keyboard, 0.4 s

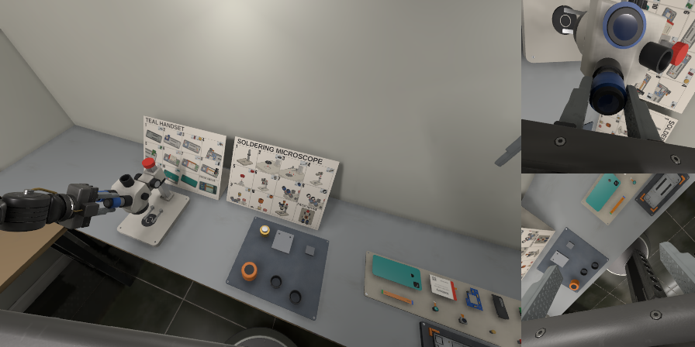R 447 256 211, 0 100 0, 55 0 -84, 110. L -462 560 376, 23 76 61, 27 -65 71, 36. Base. Head 7 48. Camera 1628, 0 75 66, 100 0 0

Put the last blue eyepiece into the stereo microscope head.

L> d3 f11 w9 x10
